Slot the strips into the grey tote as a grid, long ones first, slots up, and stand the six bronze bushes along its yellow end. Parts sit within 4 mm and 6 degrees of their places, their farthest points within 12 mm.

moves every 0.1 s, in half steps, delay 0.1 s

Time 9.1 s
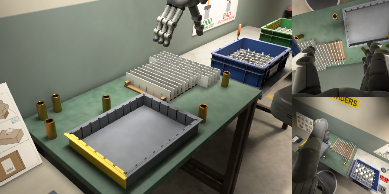C530 R531578499500600500417500445153t500408676i530590678m500590678r470590678e626495475

hold
B500500503
B500500510
B500500521
B500500532
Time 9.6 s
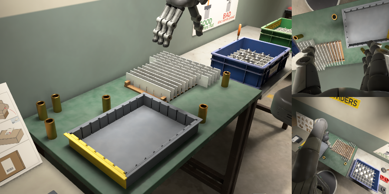C530 R529578495500600500418500442153t500408676i530590678m500590678r470590678e625495474

R499500497 B500500541
B500500549
B500500557
R501500498 B500500565
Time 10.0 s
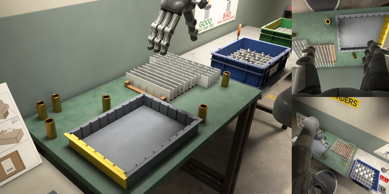C530 R523578475500600500428500431153t500408676i530590678m500590678r470590678e621495468

B500500570
R501498498 B500500574
B500500576
B500500579
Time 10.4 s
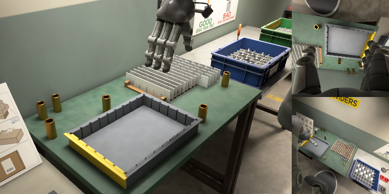C530 R520578443500600500445500416153t500408676i530590678m500590678r470590678e617495459

B500500579
B500500578
R500500500 B500500575
B500500571
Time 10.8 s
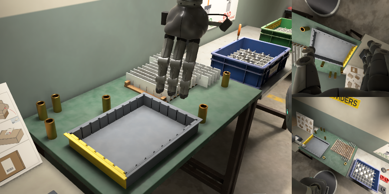C530 R524578409500600500466500406153t500408676i530590678m500590678r470590678e614495447

B500500566
B500500560
R501500503 B500500553
B500500544
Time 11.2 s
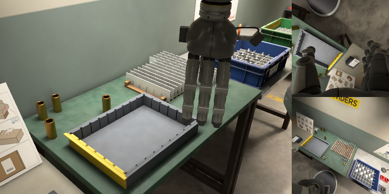C530 R533578384500600500485500401153t500408676i530590678m500590678r470590678e615495439

B500500535
B500500525
R499500502 B500500514
R497500503 B502500505
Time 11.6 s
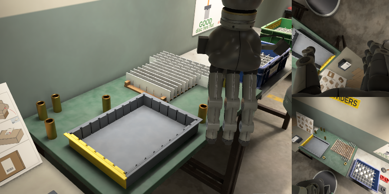C530 R539578374500600500493500400153t500408676i530590678m500590678r470590678e615495435

B511500500
B525500499
B539500500
R495502502 B549500500
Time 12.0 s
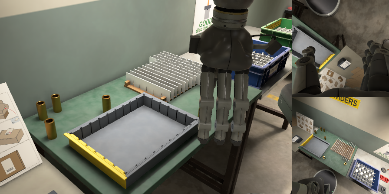C530 R529578375500600500493500400153t500408676i530590678m500590678r470590678e606495436

B555500500
B556500500
B552500500
B544500500
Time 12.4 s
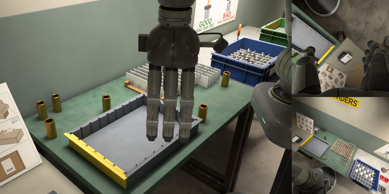C530 R504578377500600500493500400153t500408676i530590678m500590678r470590678e582495437

B532500500
B516500500
hold
hold
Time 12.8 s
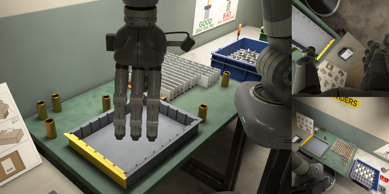C530 R496578378500600500493500400153t500408676i530590678m500590678r470590678e573495438

hold
hold
hold
hold
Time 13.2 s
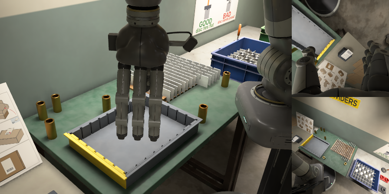C530 R496578377500600500493500400153t500408676i530590678m500590678r470590678e573495438

R504502512t500505500i500495500m500495500r500495500
R508508529500502500500t500512500i500488500m500488500r500488500
R516512556498506499500
R523516578498508499500t500510499i500490499m500490499r500490499
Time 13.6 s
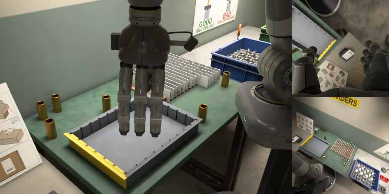C530 R498580384500600499491500400139t500418677i530580679m500580679r470580679e578493440

R527520595497508501500t500508499i500489499m500489499r500489499
R529522600498508499500t500507500i500489500m500489500r500489500
R530522602500508500500t500506500i500488500m500488500r500488500
R528524602500508500500t500507500i500487500m500487500r500487500
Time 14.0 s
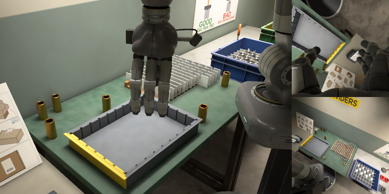C530 R504585405499600498485498401118t500426676i530567678m500567678r470567678e592490445

R530524602500510500500t500507499i500488500m500488500r500488500
R530524602498510499500t500508499i500488500m500488500r500488500
R530524602498508499500t500509499i500488500m500488500r500488500
R529524604500508500500t500510500i500488500m500488500r500488500
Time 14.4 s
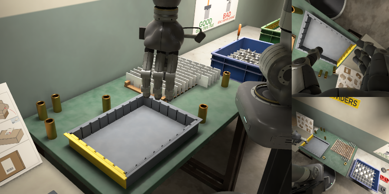C530 R511590428499600496478496403095t500434676i530552678m500552678r470552678e604489446

R528522602500510500500t500511500i500488500m500488500r500488500
R528522602501510498500t500511500i500488500m500488500r500488500
R528524602500508500500t500511500i500488500m500488500r500488500
R530524602500508500500t500512500i500488500m500488500r500488500
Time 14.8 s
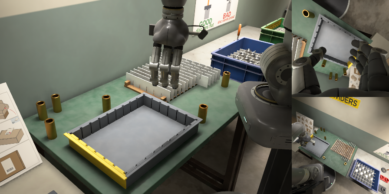C530 R517595451498600495472494404069t500446676i530538678m500538678r470538678e610489446

R530522602500510500500t500512500i500488500m500488500r500488500
R530524602500510500500t500512500i500488500m500488500r500488500
R528524602500508500500t500512500i500495500m500495500r500495500
R528524602500508500500t500512500i500495500m500495500r500495500
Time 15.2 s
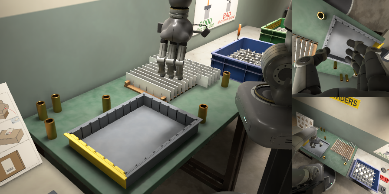C530 R524601473497600493465493407043t500459676i530525678m500525678r470525678e610489448

R528524602500510500500t500512500i500498500m500498500r500498500
R530524602500510500500t500512500
R529524604502508501500t500502500i500498500m500498500r500498500
R529524604502508501500t500508497i500494498m500494498r500494498
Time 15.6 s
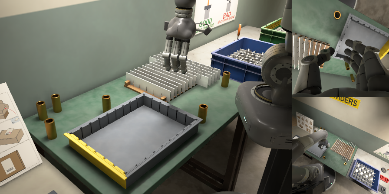C530 R531606496496600492459492409028t500471676i530523678m500523678r470523678e604489451

R528522602500510500500t500501500i500499500m500499500r500499500
R528522602500510500500t500508498i500498499m500498499r500498499
R528524602500508500500t500500501i500503501m500503501r500503501
R528524602500508500500t500501500i500501500m500501500r500501500
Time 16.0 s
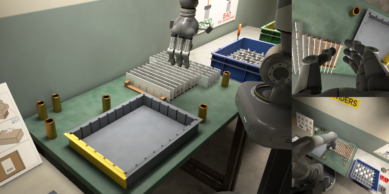C530 R537611518496600491453490412021t500476675i530520677m500520677r470520677e593490459

R528524602500510500500t500505498i500498499m500498499r500498499
R530524602502510501500t500500501i500501500m500501500r500501500
R530524602501508503500t500503500i500499500m500499500r500499500
R530524602499508502500t500505499i500498500m500498500r500498500
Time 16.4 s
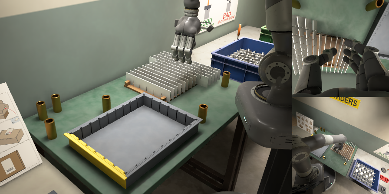C530 R544617541494599491447489416021t500477675i530521677m500521677r470521677e582495472

R530524602500510500500t500499501i500502501m500502501r500502501
R528524602500510500500t500497501
R528522602501508503500
R530524602501508503500
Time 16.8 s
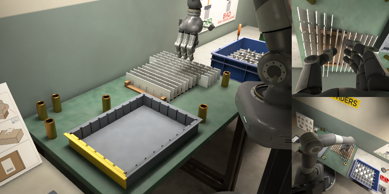C530 R551622564493599490442488420022t500476675i530522678m500522678r470522678e575503488

R530524602501510503500
R528524602499510502500
R528524597500508500500
R526526592502508501500
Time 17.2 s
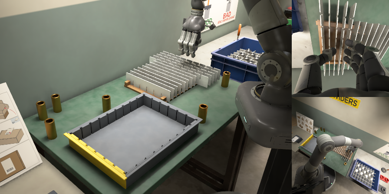C530 R557627586492599489436486424024t500476675i530522678m500522678r470522678e572515506

R522530575501506503500
R516530556501506503500
R508526533
R501520513
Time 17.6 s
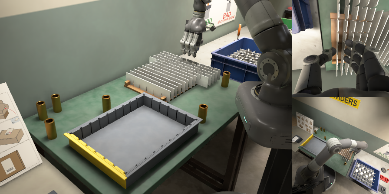C530 R561634599490599489433485427024t500475675i530522678m500522678r470522678e574525517

R499510502
hold
hold
hold
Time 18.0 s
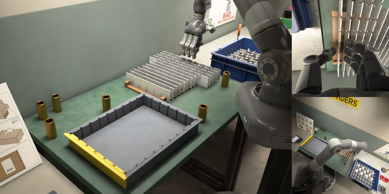C530 R561635600490599489433486427024t500475675i530522678m500522678r470522678e573525517

R496514500t500504500i500495500m500495500r500495500
R490528503
R492534503501500498500i500495500m500495500r500495500
R497530503t500504500i500495500m500495500r500495500
